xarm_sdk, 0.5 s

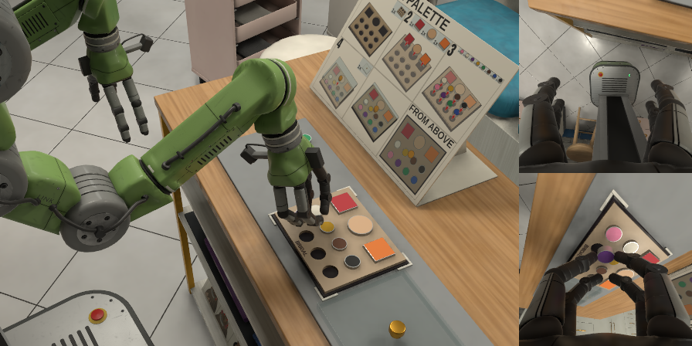R 479 -301 67, 18 -29 -94, 85 52 1, 22, tips 18 -18 146, 18 20 146, -18 12 145, -18 -12 144. L 305 89 110, 0 0 -100, 0 -100 0, 126, tips 18 74 147, 18 -74 147, -18 -74 147, -18 74 147. Base. Camera 44 -822 803, 39 61 -69, 84 -55 -2
right.set_servo_cartesian([479.1, -300.9, 66.9, 179.6, 19.9, 121.3])
right.set_gripper_position(146)
right.move_thumb(18.4, -17.9, 146.5)
right.move_index(18.4, 19.8, 146.3)
right.move_middle(-18.4, 12.1, 144.7)
right.move_ring(-18.4, -12.2, 144.4)
left.set_servo_cartesian([305.4, 88.8, 110.1, 180.0, 0.1, 0.0])
left.set_gripper_position(850)
left.move_thumb(18.4, 74.0, 146.6)
left.move_index(18.4, -74.1, 146.5)
left.move_middle(-18.4, -74.1, 146.5)
left.move_ring(-18.4, 74.1, 146.5)
base.move(0.0, 0.0, 0.0)

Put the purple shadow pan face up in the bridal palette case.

right.set_servo_cartesian([474.5, -320.0, 49.5, 180.0, 20.3, 121.3])
right.set_gripper_position(45)
right.move_thumb(18.3, -13.2, 144.8)
right.move_index(18.4, 13.6, 144.7)
right.move_middle(-18.4, 12.0, 144.7)
right.move_ring(-18.4, -12.0, 144.6)
left.set_servo_cartesian([305.3, 88.8, 110.1, 179.9, 0.1, 0.0])
base.move(0.0, -0.1, 0.0)
